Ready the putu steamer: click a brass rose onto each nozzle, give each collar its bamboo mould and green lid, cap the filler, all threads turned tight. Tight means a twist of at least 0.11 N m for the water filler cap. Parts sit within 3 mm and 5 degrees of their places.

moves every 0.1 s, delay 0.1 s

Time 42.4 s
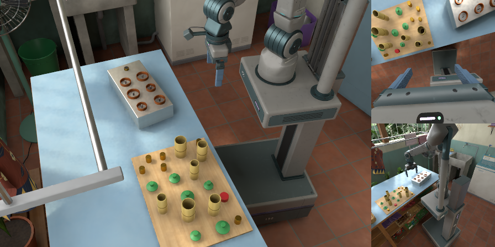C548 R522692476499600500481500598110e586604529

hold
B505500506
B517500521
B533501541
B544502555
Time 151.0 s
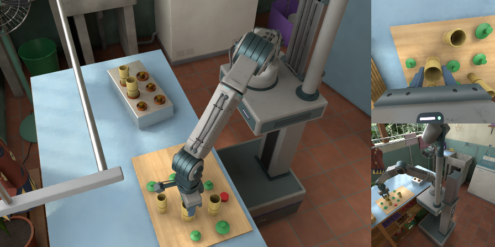C548 R502760390500600500464500593044e546652447

R492463525
R487462540e503464526
R483467552
R482474558
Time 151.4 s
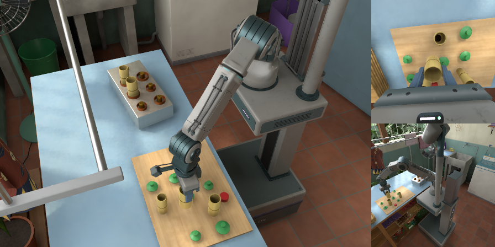C548 R499748399500600499464500593044e547641454

R481481562
R480485563
R480488563
R480490563
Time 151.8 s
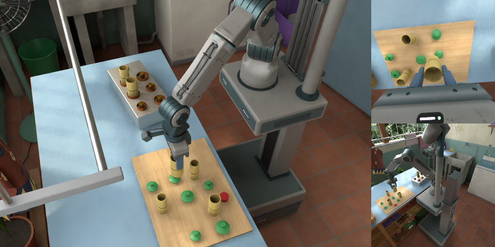C548 R491739424500600499464501593044e545628469

R480493564
R480494564
R480495564e493489527
R480495564e493491525
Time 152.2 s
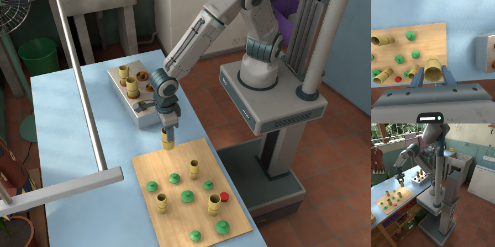C548 R483736450500600500464500593044e541620482

R480495564
R480495564
R480496564
R480495563
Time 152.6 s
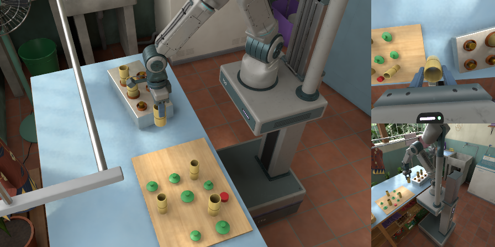C548 R475734476500600500464500593044e537617492

R480495564
R479496564
R479496564
R480497564500500500500
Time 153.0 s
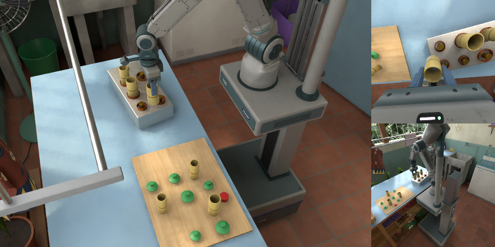C548 R466732502500600500464500593044e532616502

R480498564e481506519
R480499564e479508519
R480500561500500501500e478510520
R481502557
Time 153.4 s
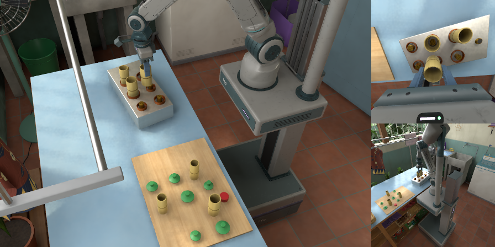C548 R458731529501600500464500593044e524618511

R486506545
R490508531
R495506515
hold
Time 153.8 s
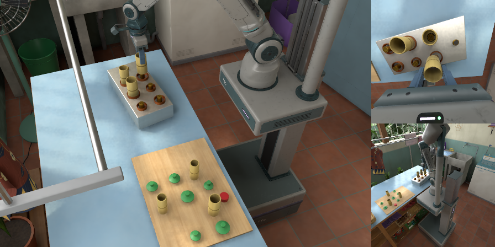C548 R452733548500600500464500593044e516622518

hold
hold
R500500500
hold
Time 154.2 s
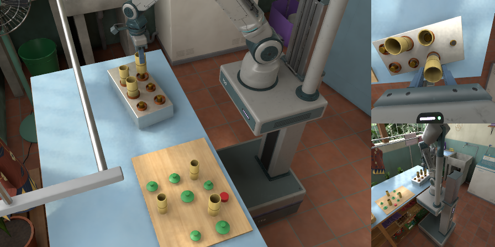C548 R451734549500600500464500593044e515623519

R500504500
R500509501
R500515501
R500517501
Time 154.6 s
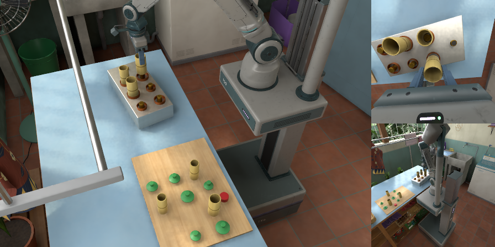C548 R451736549500600500464500593044e514624519

R501517500
R501514500
R500510500
R500507500
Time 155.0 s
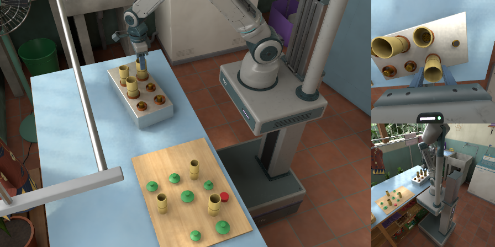C548 R451743549500600500464500593044e511626520

R500504500500500500514
hold
hold
R500500500
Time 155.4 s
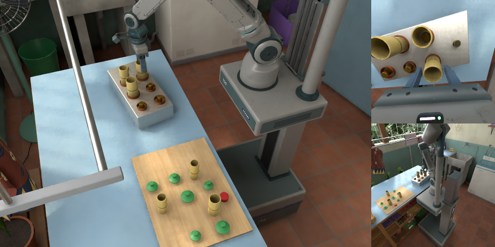C548 R451744549500600500464500593058e510627520

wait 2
R500486500
R500471498
R504458490
R509458479500500500492
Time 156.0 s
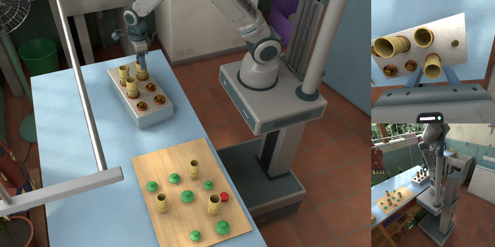C548 R451739549500600500464500593058e513625520

R517472463
R524490449
R528503440500500499500
R529508438e523492478
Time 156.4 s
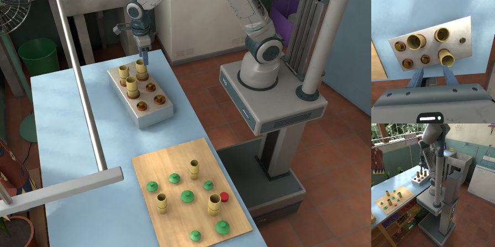C548 R458727535499600500464500593050e525617515

R529511438e520494478
R529511439e518495479
R528511439e517497481
R528511439
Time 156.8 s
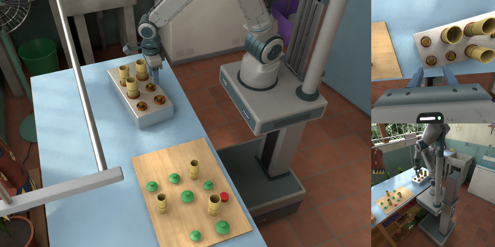C548 R469731510500600500464500593050e534614506

R529511438
R529511438
R529511439
R529511439
